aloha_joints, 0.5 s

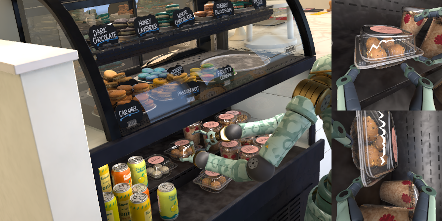R joints 54 -21 -49 45 -38 -31 70, 574 189 645, 87 35 -34, 36 -1 93, 63, tips 0 -37 96, 0 37 96. L joints 26 42 -18 80 -78 22 -148, 545 264 619, 85 -42 -31, -42 -90 7, 55, tips 0 28 96, 0 -38 96. Torso joints 157. Camera -503 1288 1342, 71 -62 -33, -68 -72 -10
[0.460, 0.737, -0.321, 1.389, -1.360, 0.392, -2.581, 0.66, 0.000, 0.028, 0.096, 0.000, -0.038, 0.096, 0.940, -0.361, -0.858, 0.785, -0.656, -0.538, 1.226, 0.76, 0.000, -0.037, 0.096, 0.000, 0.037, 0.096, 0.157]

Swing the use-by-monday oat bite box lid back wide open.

[0.481, 0.782, -0.472, 1.475, -1.591, 0.216, -2.254, 0.62, 0.000, 0.028, 0.097, 0.000, -0.009, 0.094, 0.963, -0.385, -0.849, 0.743, -0.671, -0.523, 1.250, 0.73, 0.000, -0.035, 0.097, 0.000, 0.036, 0.096, 0.157]
